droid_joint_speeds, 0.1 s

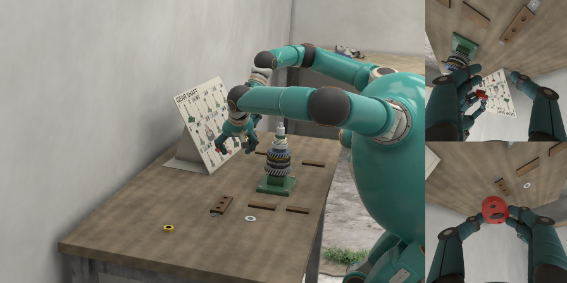R joints 115 53 -72 105 -82 56 107, 505 59 221, 17 57 -80, -89 44 13, 34, tips 0 -26 145, 12 26 146, -12 24 146. L joints 127 100 -104 116 -51 52 58, 472 233 198, 17 -56 -81, 88 46 -13, 49, tips 0 34 145, 12 -33 146, -12 -33 146. Torso joints 409. Camera 60 1807 766, 28 -91 -32, -95 -31 3

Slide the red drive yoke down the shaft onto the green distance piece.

[0.06, 0.33, 0.33, 0.23, 0.72, 0.31, -0.77, 0.84, 0.000, 0.000, 0.000, 0.000, 0.000, 0.000, 0.000, 0.000, 0.000, 0.02, 0.01, 0.01, 0.00, 0.00, 0.01, 0.01, 0.61, 0.000, 0.000, 0.000, 0.000, 0.000, 0.000, 0.000, 0.000, 0.000, -0.004]
